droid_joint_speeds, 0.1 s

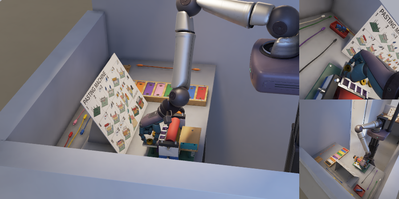R joints 17 87 35 101 26 -48 -51, 516 117 88, 0 0 -100, 100 0 0, 9, tips 15 31 124, 16 65 125, 7 44 70, -10 40 63, -21 39 57. Torso joints 970. Base. Camera 221 1437 1156, 18 -82 -54, -98 -20 -3

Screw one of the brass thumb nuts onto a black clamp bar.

[0.10, -0.37, 0.18, 0.48, 0.23, -0.17, -0.08, 1.00, 0.000, 0.000, 0.000, 0.000, 0.000, 0.000, 0.000, 0.000, 0.000, 0.001, -0.001, -0.015, 0.000, 0.000, 0.000, -0.006, 0.000, 0.000, 0.00]
